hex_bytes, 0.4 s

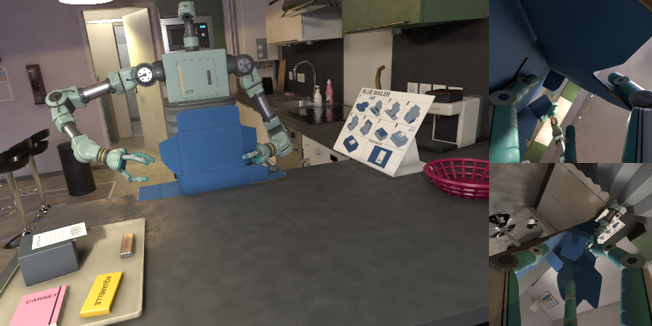R -411 381 1263, 94 34 -3, 34 -92 18, 76, tips 0 -46 147, 40 23 146, -40 23 147. L -65 374 1206, -78 4 -62, 54 -45 -71, 120, tips 0 71 147, 55 -31 149, -60 -35 147. Base. Camera 451, -3 30 95, 100 9 0

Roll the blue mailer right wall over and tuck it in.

6D2743919810790782757800800800800800800800800800800800800800800800009800800800800800800800800800800800800
